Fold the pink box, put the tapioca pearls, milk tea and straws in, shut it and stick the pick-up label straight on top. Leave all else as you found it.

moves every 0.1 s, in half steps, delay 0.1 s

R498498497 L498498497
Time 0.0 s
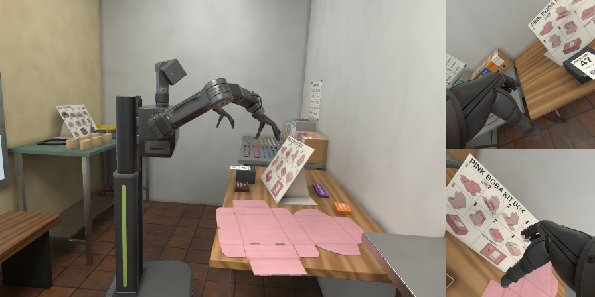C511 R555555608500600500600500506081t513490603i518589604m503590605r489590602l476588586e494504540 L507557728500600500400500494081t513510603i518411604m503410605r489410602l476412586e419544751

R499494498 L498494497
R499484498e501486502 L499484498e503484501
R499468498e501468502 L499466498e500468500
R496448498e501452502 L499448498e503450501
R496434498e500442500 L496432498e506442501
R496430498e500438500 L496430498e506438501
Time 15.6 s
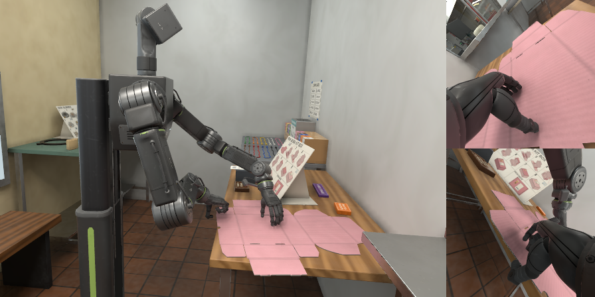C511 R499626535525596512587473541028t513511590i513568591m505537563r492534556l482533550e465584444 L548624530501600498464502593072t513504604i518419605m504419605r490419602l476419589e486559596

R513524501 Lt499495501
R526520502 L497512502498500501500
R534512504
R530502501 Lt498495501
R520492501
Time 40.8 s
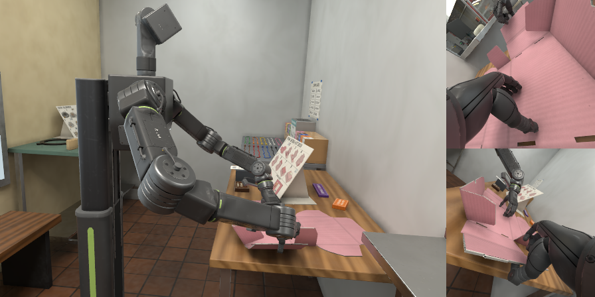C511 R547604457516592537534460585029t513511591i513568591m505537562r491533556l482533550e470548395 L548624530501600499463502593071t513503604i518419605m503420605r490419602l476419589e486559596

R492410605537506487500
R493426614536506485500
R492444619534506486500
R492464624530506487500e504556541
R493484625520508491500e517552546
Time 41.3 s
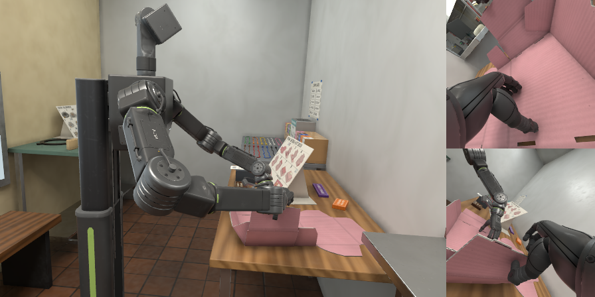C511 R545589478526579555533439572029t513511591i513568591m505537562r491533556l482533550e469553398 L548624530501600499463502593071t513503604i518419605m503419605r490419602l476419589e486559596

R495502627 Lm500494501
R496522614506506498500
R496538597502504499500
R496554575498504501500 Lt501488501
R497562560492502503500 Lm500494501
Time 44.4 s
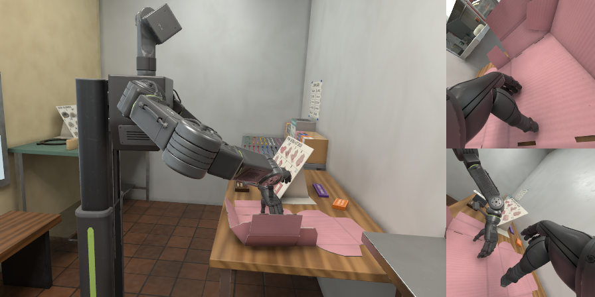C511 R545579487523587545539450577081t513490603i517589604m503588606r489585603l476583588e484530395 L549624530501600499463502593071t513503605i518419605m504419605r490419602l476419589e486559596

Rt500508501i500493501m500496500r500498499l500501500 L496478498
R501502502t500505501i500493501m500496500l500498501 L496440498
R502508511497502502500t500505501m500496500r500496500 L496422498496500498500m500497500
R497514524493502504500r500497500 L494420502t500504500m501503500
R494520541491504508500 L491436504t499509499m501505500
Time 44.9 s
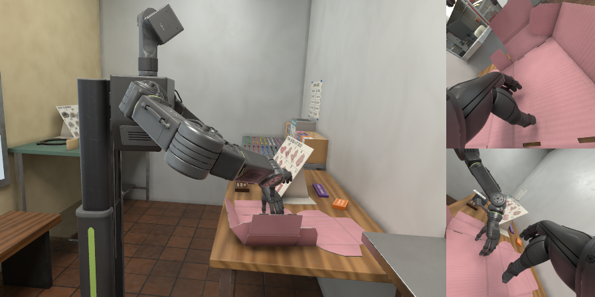C511 R546580488522587544540451577073t513496605i517581606m503583606r489583602l477580590e486529396 L549617530501600498464502593063t514492606i518419605m503414605r490419602l476419589e486556600

R498524533487504509500t500501500i500498500e595380561 L493448504t499509499e504476519
R504524524486504507500t500516502i500491501m500496500 L495454503497498499500t499506499
R510530518481506508500t500501500i501500500m500500499 L490454507495498496500
R511544531473510514500t500513501i500494501m500496500e591398617 L473450514490494490500
R512560550465512516500t500493498i500505499m500501500e600410657 L452450525486492483500
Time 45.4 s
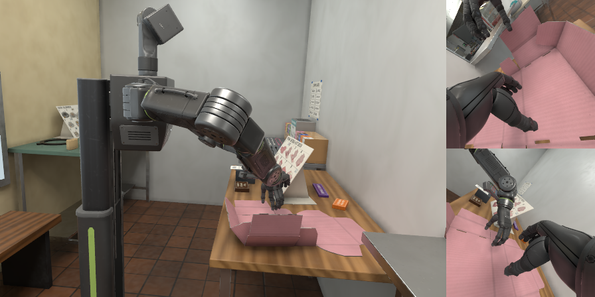C511 R546585494518591537544459580062t513504606i518577606m503580605r489581602l478579590e502509409 L547607530502600496463504593070t513502605i518419605m504419605r490419602l476419589e485553605

R517572564459516521500m500501500e593436676 L430464540478488474500
R520578571456516520500e578466682 L416478550471484469500
R518580577457516522500e559492673 L405488552469482465500
R512574571461514521500e542510655 L401490553467482462500
R504552553474510515500e524512607 L398492550467482462500
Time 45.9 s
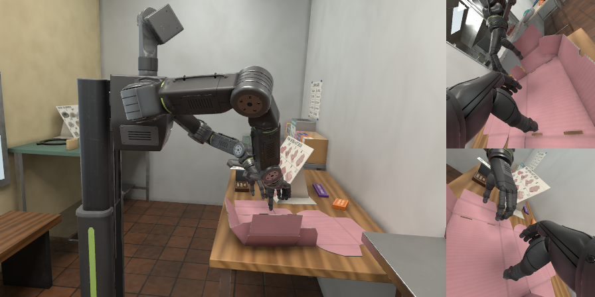C511 R550599506507599511556487582070t513498604i517581605m503581605r489581602l477579590e517501440 L535601538521596482457525587070t513502605i518419605m504419605r490419602l476419589e465551621

Re512510564 L396494549465482463500
R496510515 L396494549465484463500
R496502505498500501500 L396496549467484462500
L397496548467484462500
L405498545471484464500
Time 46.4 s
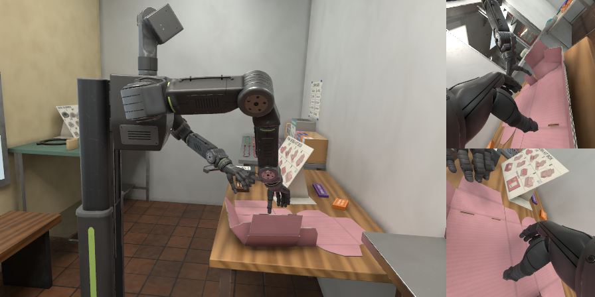C511 R550604511502600502559497581070t513498604i517581605m503581605r489581602l477579590e518502448 L517599547546582466457554572070t513502605i518419605m504419605r490419602l476419589e436549629

L432500534480488475500
L460500520490492485500
L484502508496496493500
hold
hold
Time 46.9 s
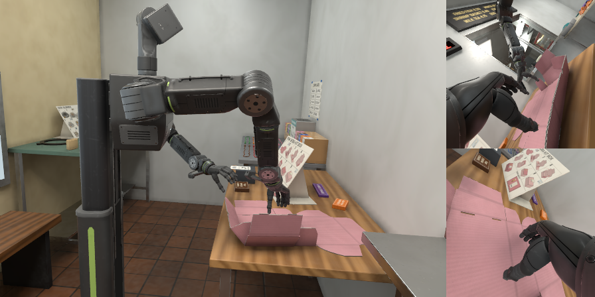C511 R550604511502600502559497581070t513498604i517581605m503581605r489581602l477579590e518502449 L507599552559571461461567563070t513502605i518419605m504419605r490419602l476419589e426548629

hold
hold
hold
R497498495
R495498496
R495496496
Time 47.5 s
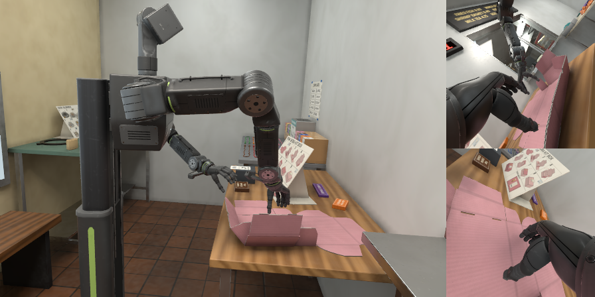C511 R550604511502600502559497581070t513498604i517581605m503581605r489581602l477579590e518502448 L507599553559570461461568563070t513502605i518419605m504419605r490419602l476419589e426548629

hold
R498498497
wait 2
Li500499500m500501500l501503501
Lt500502500i499497500m500510499r500505500
Lt500505500i497495500m500530488r500524495l501511503
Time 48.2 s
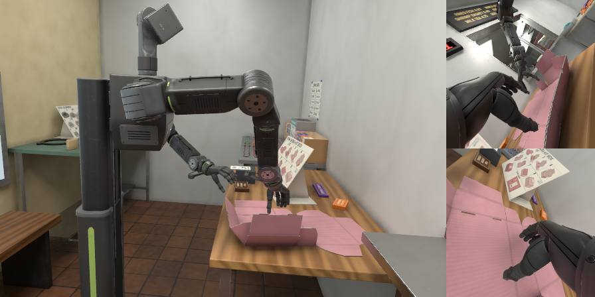C511 R550604510502600502559497581070t513498604i517581605m503581605r489581602l477579590e518502448 L507599553559570461461568563070t513503605i517418605m504421605r490420602l477421590e426548629

Lt500507499i496494499m501541468r501543477l504536496
Lt500506499i496495499m502531462r502539461l506546475
Lm501515473r502523464l504533460
Lr501505477l501511468
Lm500501495r500501492l499499483
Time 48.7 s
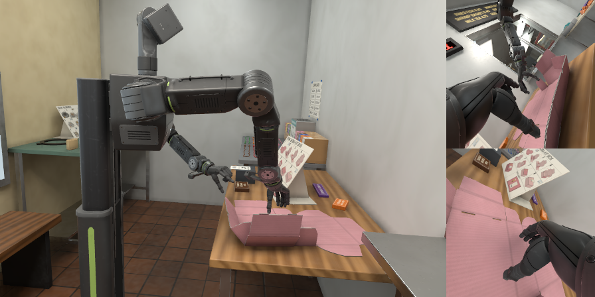C511 R550604510502600502559497581070t513498604i517581605m503581605r489581602l477579590e518502448 L507599553559570461461568563060t513510603i513412604m505463566r492466561l482468556e426548629

Lm500500496r500500495l500499495
Ll501500497
hold
Lr500500499
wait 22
R497534499 L499512498t500494501i500502501
R497570499 L499526498t500490499i500507499
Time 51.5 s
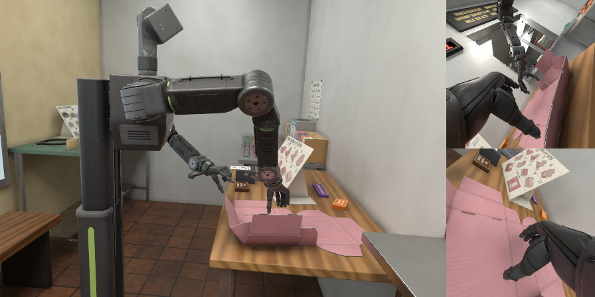C511 R550604510502600502559497581070t513498604i517581605m503581605r489581602l477579590e518503448 L507599553559570461461568563060t513510603i513413604m505463562r492466556l482467550e426548629

R497600499 L499540498t500487494i500512493
R499608498 L499544498t500487488i500513489
R498590497 L499548498t500490488i500511488
R498564497 L499546498t500495498i500503500r500500499
R498544497 L497548499501500502500t500488498i501512497m500500498r500500498l500500498
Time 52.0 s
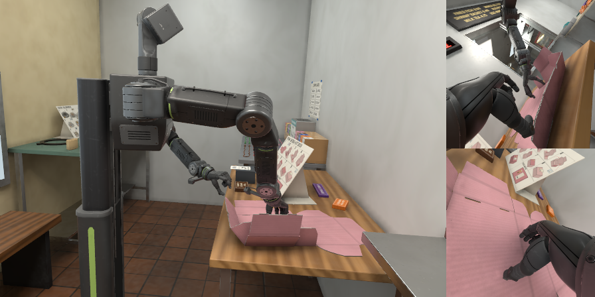C511 R550621511501600502559498581070t513498604i517581605m503581605r489581602l477579590e519520448 L508607553559570461461568563032t513491593i513431594m505463562r492466556l482467550e427552627

R497532499 L499544498t500498497i500502497m501500500r500500499l500501500
R499522498 L499534498t500492497i501508496m500500499r500500499l500500499
Lt500504498i500495498m500500501r500500501l500500501
L501508497
Rt500502501
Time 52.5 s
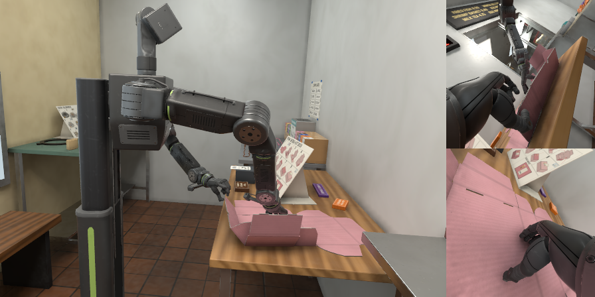C511 R550624511501600501559498581072t512496604i517581605m503581605r489581602l477579590e518522450 L507614553559571461461568563024t513486591i513435592m505463562r492466555l482467549e429555625

Rt500503501
Rm500501501
hold
hold
Rt500504500 L503500498
Rt499504501m499501502 L505500497
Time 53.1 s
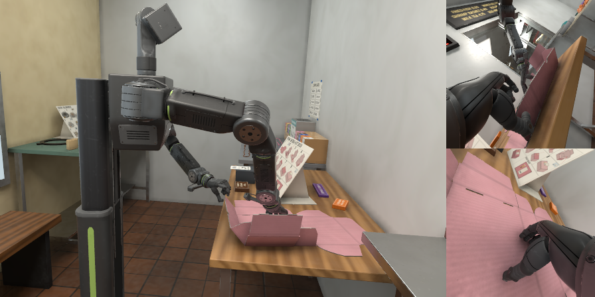C511 R550624511501600501559499581072t513496604i517581605m504581605r489581602l477580590e518522450 L507614553559571461461567563029t513489591i513432591m505463562r492466556l482467550e429555625

hold
hold
hold
Rt500504500
hold
hold
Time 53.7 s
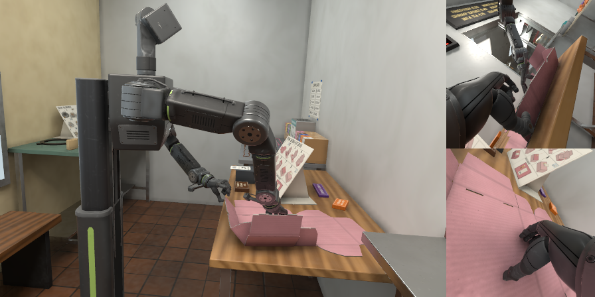C511 R550624511502600502559498581071t513497604i517581605m503581605r489581602l477580590e518522449 L508614553559571461461567563029t513489591i513432591m505463562r492466556l482467550e429555625

Rt500505501 L507500500
L516496502
L531484503499500506500
Rm500501500 L547472502499500513500
L563462496499500520500
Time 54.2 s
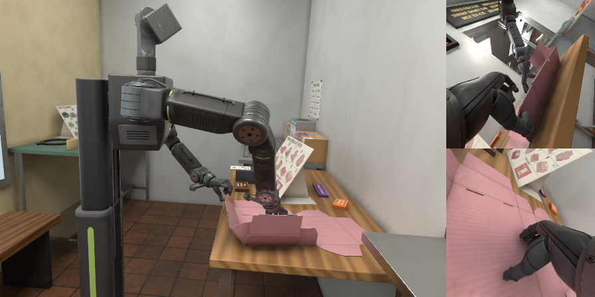C511 R550624511502600501559498581071t513497604i517581605m503581605r489581602l477580590e518522449 L511612553557572461459567562029t513489591i513432591m505463562r492466556l482467550e432555625

L570460489500500524500t499500500
Rt500506501 L572460478500500524500
L567464467499500520500
L559470452t499499499
L548474439
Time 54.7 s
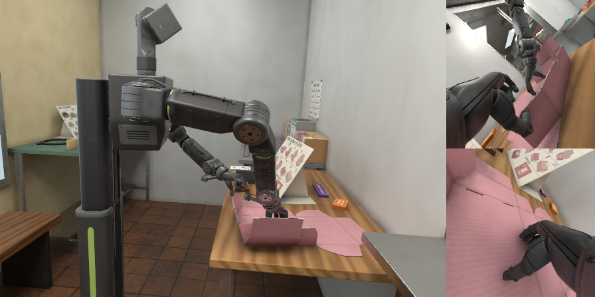C511 R550624511501600501559499581071t513497604i517581605m504581605r489581602l477580590e518522450 L523606549547579460450561562029t512490591i513432591m505463562r492466556l482467550e443553626

Rm499500501 L531482425502500499500t500499499
Rt499507501 L513488416502500492500
L485498411501500480500
L459508412502500467500t502499499
L442520421501498463500
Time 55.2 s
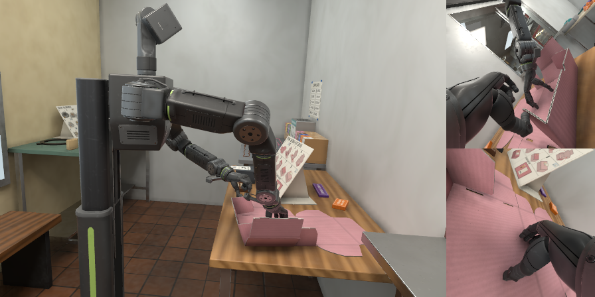C511 R550624511501600501559498581071t513497604i517581605m503581605r489581602l477581590e518522450 L525604534552576460455564563028t512488590i513432591m505463562r492466556l482467550e441566616

L439526435502498464500
L454524457500498476500t501501500
L478514479500498490500
R498520497t499507500m499500501 L517498515500500510500
L547482548499500527500t501501500
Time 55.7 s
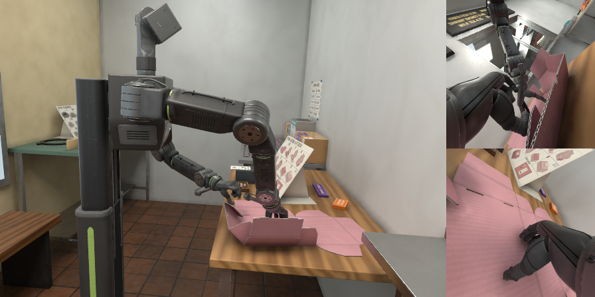C511 R550624511501600501559498581071t512497604i517581605m503581605r489581602l477581590e518522450 L518606527563568461464569563028t513488590i513432591m505463562r492466556l482467550e431573607

L560474578498500536500
Rt500507501 L556474597499500537500
L553482602501500530500
Rm500499501 L556494600505502525500
L577510585509504523500
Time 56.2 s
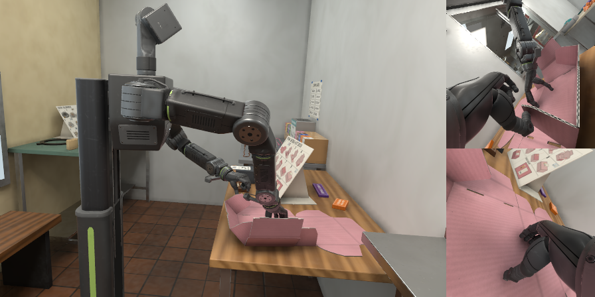C511 R550624511501600501559498581071t512497604i517581605m503582605r489581602l477581590e518522449 L527603543547579460451561563029t514489590i513432591m505463562r492466556l482467550e447557623

Rm500499502 L603522570512504525500t499500500
Rt500508502 L627530559517506525500
L639534555520506525500
Rm500499501 L645534554522508526500
L646534555524508525500
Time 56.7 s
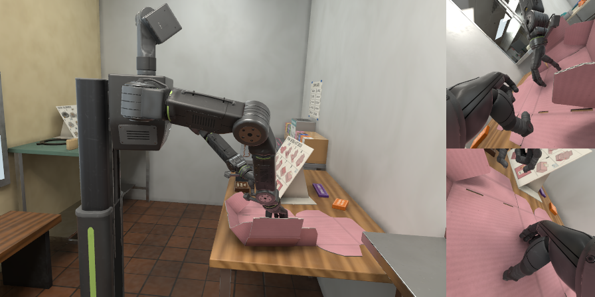C511 R550624511502600502559498581071t513497605i517581605m503581606r489581602l477581590e518522449 L548610554531588465445547569029t513489590i513432591m505463562r492466556l482467550e477538622

L637536552527506525500
L620542549530506526500
Rt499509501 L588556537532504526500e591498385
L557568527535502527500e563522394
L529560514529500521500e536528425
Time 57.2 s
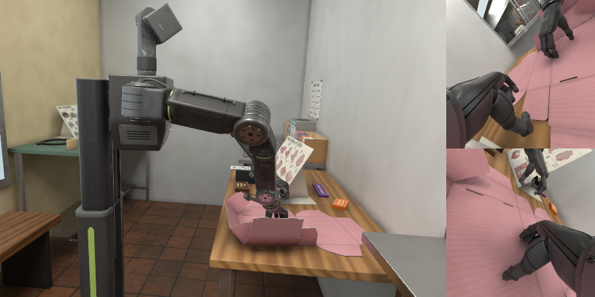C511 R550624511501600501559498581071t513497605i517581605m504581605r489581602l477581590e518522449 L569619563514597480442524578029t513489590i513432591m505463562r492466556l482467550e500531601

hold
Rt499509500m499499501 L502520499512500507500
L499510498
L499504498503500501500
Rt499510501
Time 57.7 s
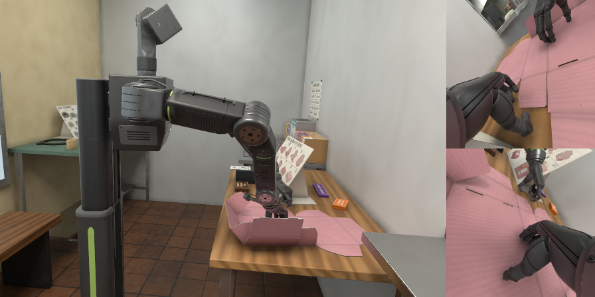C511 R550624511502600502559498581071t513497604i517581605m503581605r489581602l477581590e518522449 L570624564508599489441514580029t513489590i513432591m505463562r492466556l482467550e502534595

L501504497
L498512494
L499522488e493524490
L499522484e493528490
L500518478e496524491
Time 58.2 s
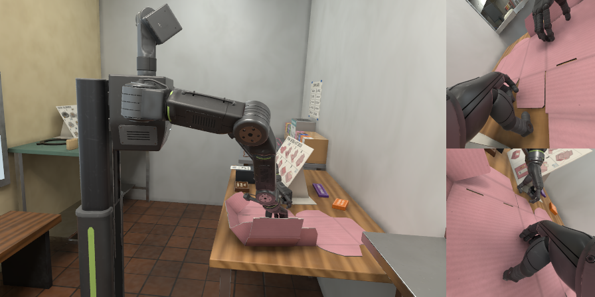C511 R550624511502600502559498581071t513497604i517581605m503581605r489581602l477581590e518522449 L570627563508599489441514579029t513489590i513432591m505463562r492466556l482467550e502536594

L501512477e496514491
Rm499498500 L501506477e500508493
L501506480e498508494
Rt499511501 L500504486497500499500
Rt499511502 L498500487487500492500t503500500
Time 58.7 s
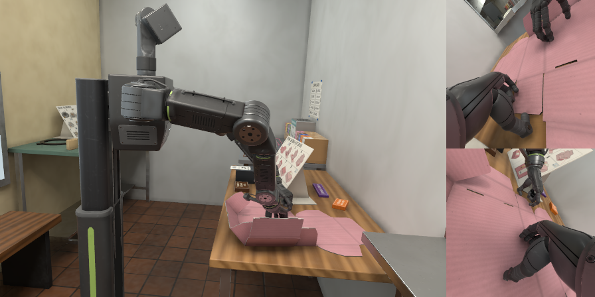C511 R550624511501600501559498581071t512497604i517581605m503581605r489581602l477581590e518522450 L570627561509599489441514579030t511490591i513432591m505463562r492466556l482467550e501538594

Rt500511502m500498501 L498494489476500482500t503499500
L496490491466500475500t504498500
L497486492459500472500
Rt500512501 L497480495457500469500t506497499
L497472495457498469500
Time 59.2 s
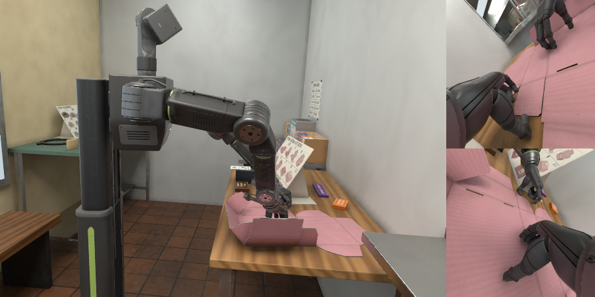C511 R550624510501600501559498580072t511495604i517581605m502579604r489581602l477581590e518522449 L570625559521593470445536575030t510490591i513432591m505463562r492466556l482467550e495545599

Rt501515502m501501502 L497464492466498475500t507497499
Rm502501502 L499458484
Rt502516502 L500452471t507497499
Rm502502502 L501448463495500496500
Rt502517501 L501458463t508496498
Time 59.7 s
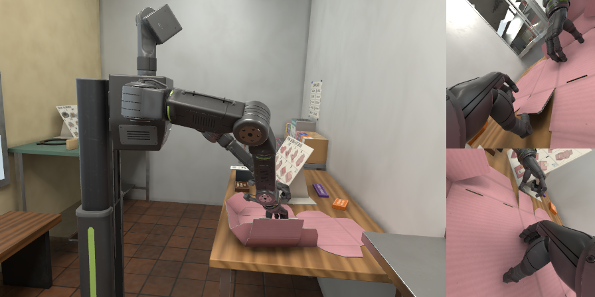C511 R550624510502600501559498580072t511495604i517581605m502579605r489581602l477581590e518522449 L570617558532585459449552568029t511489591i513432591m505463562r492466556l482467550e490546605

Rm503503502 L502476467
Rt503517501m503503502 Lt508498499
Rt503517501m503503501
Rm503503501 Lt506503500
Rt503518502m503503501 Lt506504501
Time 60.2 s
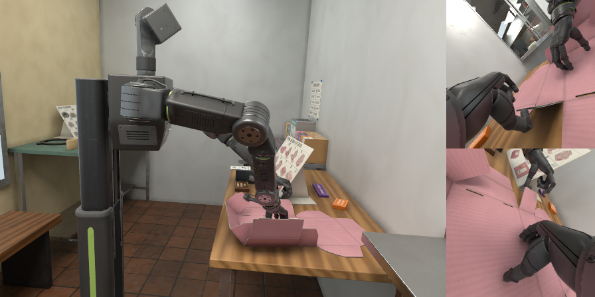C511 R550624510502600501560497580072t512496604i517581605m503580605r489581602l477581590e518522449 L570612556532585458449552568024t514484589i513432591m505463562r492466556l482467550e490543606

Lt505505501
Rm504504501 Lt505506501
Rt504519502
Lt506505501
Rm501501501 Lt506504500
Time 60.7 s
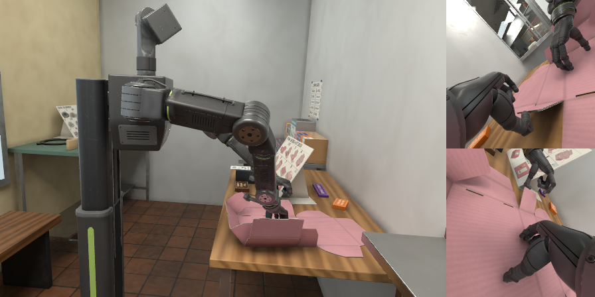C511 R550624510502600501559498580074t511495604i517581605m505583605r489581602l477581590e518522449 L570613556532585458449552568029t513489590i513432591m505463562r492466556l482467550e490543606

Rt503514502i500499500m500501501 Lt506503500
Rt502514502i500495501m499498501
Rt502519501i500491501m499495500
Rt502523501i500490501m499494500
L498502479493500497500t508500499
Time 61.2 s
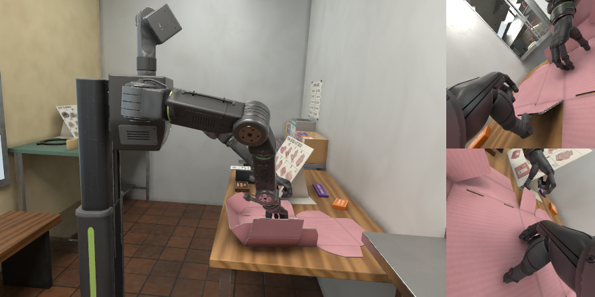C511 R550624511502600501559498581071t510495604i517577606m504581605r489581602l477581590e518522449 L570613556532585458449552569031t512491591i513432591m505463562r492466556l482467550e490543606

Rt503520501i500494500 L500486464486500490500
Rt502515501i500497500m500498500 L500474447481500486500t508499499
Rt502511501i501499500 L502474428482500488500
Rt502508501i501500500m500499500 L504486417492500496500
Rt503506501i501501500m500500501 L506506409507500507500
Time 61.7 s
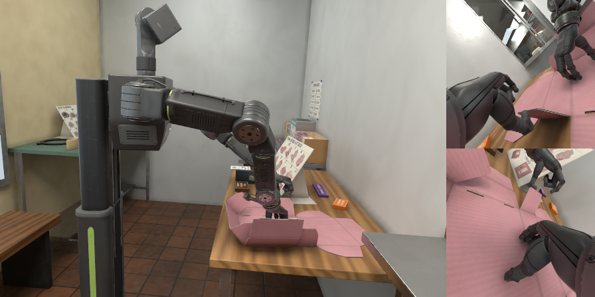C511 R550624511501600501559498581068t510497604i517577606m503580605r489581602l477581590e518522450 L571607549536580452453560565024t515484589i513432591m505463562r492466556l482467550e490545606

Rt502505501i501502500 L506522406518500516500
Rt502504501 L509520414526500521500t501504500
Rt502503501 L506524421533500524500
Ri500502500m499501501 L505532426536500524500t499502500
L506534438532498522500t498501500
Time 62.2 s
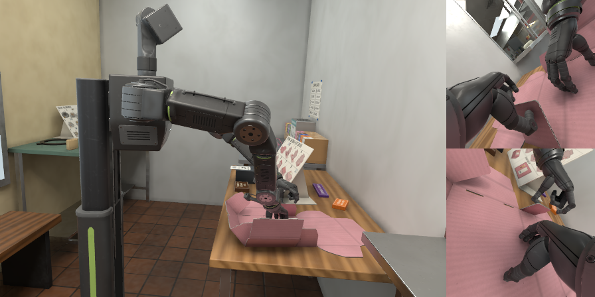C511 R550624511501600501559498581070t511496604i518579606m504579605r489581602l477581590e518522450 L571612532524591465446542573030t519491591i513432591m505463562r492466556l482467550e499540597

Rt502503501 L506526459523498516500t497501500
L503508493t496500500
L500484543t496499499
L496468587503500501500t496499499
Rt501504500 L495462617t497499499
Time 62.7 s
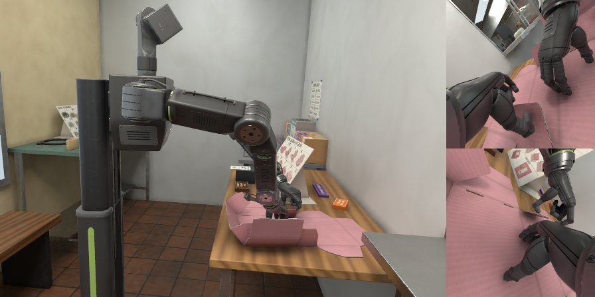C511 R550624511501600501559498581070t511497604i518580606m504579605r489581602l477581590e518522450 L572613533518595475443531576030t513490591i513432591m505463562r492466556l482467550e503534594

Ri500499500 L487464627
L472468623501504502500t501499500
L453476616504508502500
Rt502503501i500501500 L428496612505512504500t501500500
L407514609505516504500e446476573
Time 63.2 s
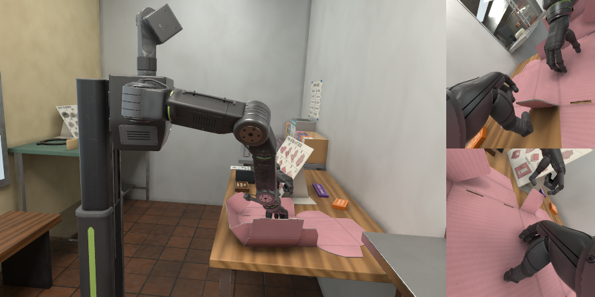C511 R550624511501600501559498581070t511496604i518579606m504579605r489581602l477581590e518522449 L566608557518595476445530578029t513489591i513432591m505463562r492466556l482467550e495526609

L394526608506518505500e441486569
L391534606506518505500e431492566
L393538602507518507500e431504559
L405550591510516508500e441516545
Rt502503501 L429572570518512512500
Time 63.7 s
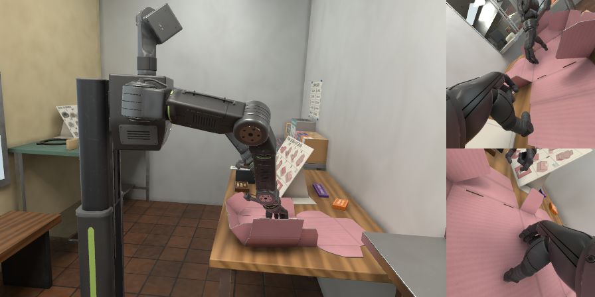C511 R550624511502600501559498581071t511496604i518580606m504579605r489581602l477581590e518522449 L546614577512597478454525585029t513489590i513432591m505463562r492466556l482467550e483525622

L458580548521508513500
L479564526518504509500
hold
hold
hold
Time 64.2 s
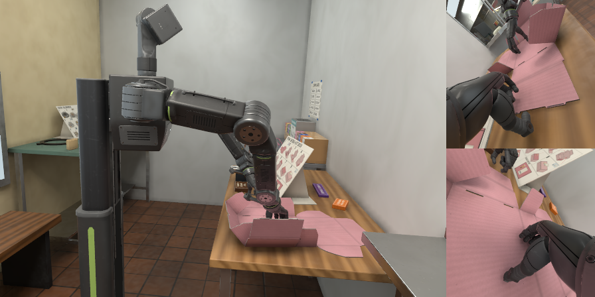C511 R550624511501600501559498581071t511496604i518580606m504579605r489581602l477581590e518522450 L540624584507599487455514588029t513489590i513432591m505463562r492466556l482467550e483528621

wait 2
L502510492
L501520487
L502522482
L501516480
L501508477
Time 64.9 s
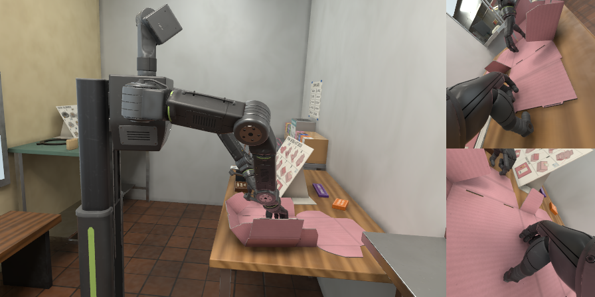C511 R550624511502600501559498581071t511496604i518580606m504579605r489581602l477581590e518522450 L540627582506599488455514588029t513489590i513432591m505463562r492466556l482467550e484531620

L501504477
L501504480
hold
L501502487498502501500
L501498487t503498500
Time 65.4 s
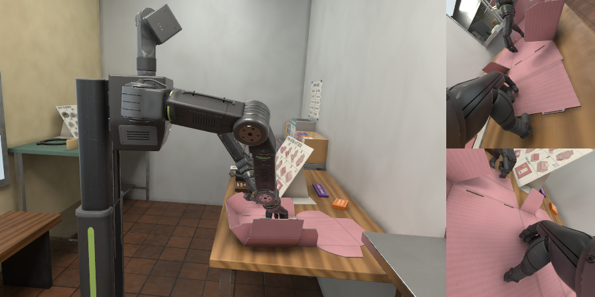C511 R550624511502600501559498581071t510496604i518580606m503578605r489581602l477581590e518522450 L540627580507599488455513588031t511491591i513432591m505463562r492466556l482467550e484530619

L502496489
L502490489t504497499
L501484487t504496499
L502476484
L500466483t502495498
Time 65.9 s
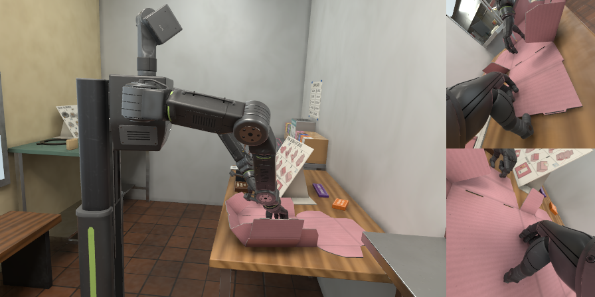C511 R550624511502600501559498581071t510495604i518580606m503577605r489581602l477581590e518522449 L541626580506599488456514589031t513491592i513432591m505463562r492466556l482467550e485529620

L501456477
L502448467t503494497e493464512
L502444457t503493497
L503448452
L503456454t502494497
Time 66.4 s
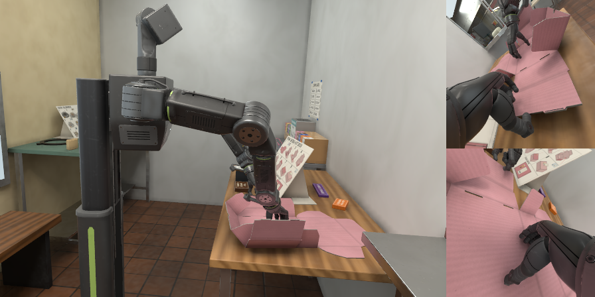C511 R551624510503600502559497580073t507492603i517580606m502576604r489581602l477581590e518523448 L541617576506599488456513589029t514490591i513432591m505463562r492466556l482467550e484522621

L502472464t501495497
L503490479
L501514509493500497500
Rt506509502 L500534539489500495500
Rt506512503i500498500m501499501 L498552557486500493500t499500499
